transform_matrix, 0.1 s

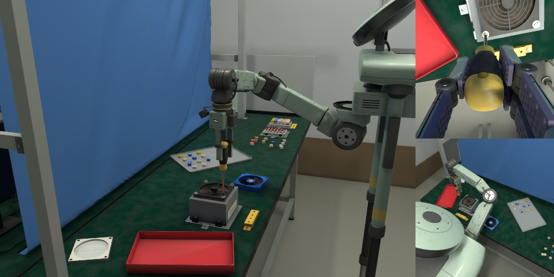R 618 325 266, 0 0 -100, -22 -98 0, 30. Base. Camera 257 1463 712, 32 -89 -31, -94 -33 -2
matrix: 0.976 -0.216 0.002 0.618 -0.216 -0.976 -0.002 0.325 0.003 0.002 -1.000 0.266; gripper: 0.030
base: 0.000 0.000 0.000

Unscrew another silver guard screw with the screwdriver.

matrix: 0.954 0.301 0.003 0.617 0.301 -0.954 -0.001 0.325 0.003 0.002 -1.000 0.265; gripper: 0.021
